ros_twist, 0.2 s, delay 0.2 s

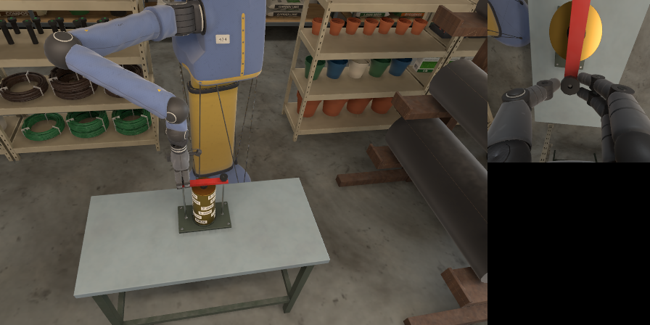R 667 -406 304, -1 0 -100, 99 -15 -1, 30, tips 0 -27 177, 15 25 178, -15 26 179. Base. Camera 1537 -563 1345, -61 31 -73, 37 93 8

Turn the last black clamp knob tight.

twist: {linear: {x: 0.002, y: -0.003, z: 0.002}, angular: {x: -0.02, y: -0.03, z: 1.79}}
gripper: {position: 0.042}
thumb: {thumb_x: 0.000, thumb_y: 0.000, thumb_z: 0.000}
index: {index_x: 0.000, index_y: 0.000, index_z: 0.000}
middle: {middle_x: 0.000, middle_y: 0.004, middle_z: -0.005}
cmd_vel: {linear: {x: 0.000, y: 0.000}, angular: {z: 0.00}}
